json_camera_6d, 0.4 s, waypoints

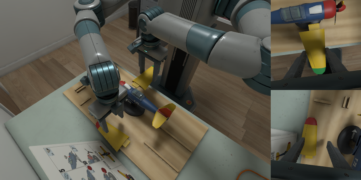R -87 125 611, -2 61 79, 65 -59 48, 72. L 59 -69 701, 3 58 82, -75 -53 40, 61. Base. Camera 1427, 2 -62 -79
{"right": {"position": [-0.087, 0.125, 0.611], "rotation": [-0.763, -0.518, 0.386, 0.646, -0.595, 0.478], "gripper": 0.072}, "left": {"position": [0.059, -0.069, 0.701], "rotation": [-0.663, 0.622, -0.417, -0.748, -0.531, 0.398], "gripper": 0.061}, "base": [0.000, 0.000, 0.000]}

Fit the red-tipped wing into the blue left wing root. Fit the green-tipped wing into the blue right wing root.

{"right": {"position": [-0.101, 0.142, 0.598], "rotation": [-0.791, -0.493, 0.364, 0.612, -0.618, 0.494], "gripper": 0.072}, "left": {"position": [0.059, -0.069, 0.701], "rotation": [-0.663, 0.622, -0.417, -0.748, -0.531, 0.398], "gripper": 0.051}, "base": [0.000, 0.000, 0.000]}
